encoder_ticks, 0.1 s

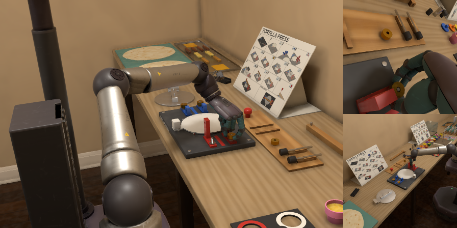R joints -86 60 -64 66 15 77 87, 466 401 48, 0 0 -100, 65 -76 0, 22, tips 14 28 125, 24 64 125, 7 64 125, -10 42 56, -22 42 51. Torso joints 581. Base. Camera -12 -822 682, 20 90 -39, 97 -25 -7
1070,2733,1324,2802,2215,2920,3036,22,14,28,125,24,64,125,7,64,125,-10,42,56,-22,42,51,581,0,0,2048

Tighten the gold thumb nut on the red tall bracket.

1032,2678,1342,2900,2183,2766,2900,28,14,25,124,24,68,125,7,68,125,-11,42,56,-21,41,51,582,0,0,2048
